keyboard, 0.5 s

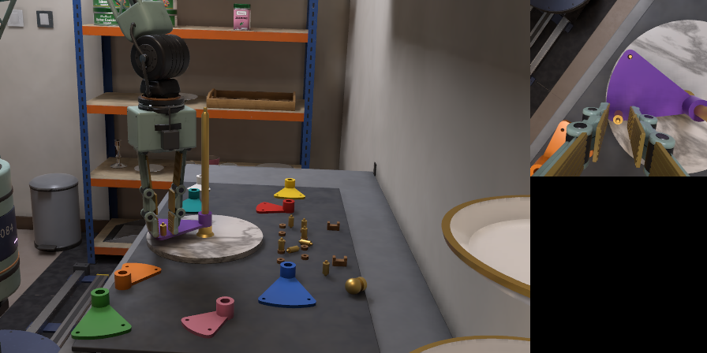R -198 437 1142, 0 100 0, 89 0 46, 29. Base. Camera 1293, 1 28 96, 100 -3 0

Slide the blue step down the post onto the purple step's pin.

> d31 r39 s14 i1 q11 l3 z4
